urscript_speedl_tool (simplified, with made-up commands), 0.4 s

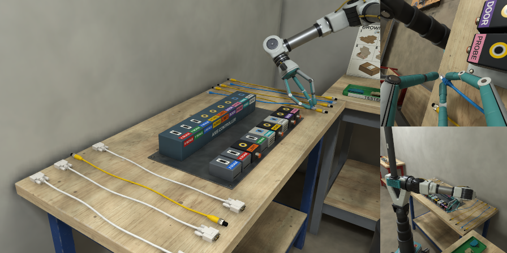R 478 476 1267, 45 67 -59, -40 75 53, 14, tips 0 -17 200, 10 5 201, -11 5 202. Base. Camera 532, 0 41 91, 100 0 0

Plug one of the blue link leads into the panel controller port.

speedl(in_tool([0.017, -0.018, -0.033, -0.22, 0.13, 0.12]), a=5)
rq_move(255)
set_thumb([0.000, 0.000, 0.000])
set_index([0.000, 0.000, 0.000])
set_middle([0.000, 0.000, 0.000])
set_base([0.000, 0.000, 0.000])
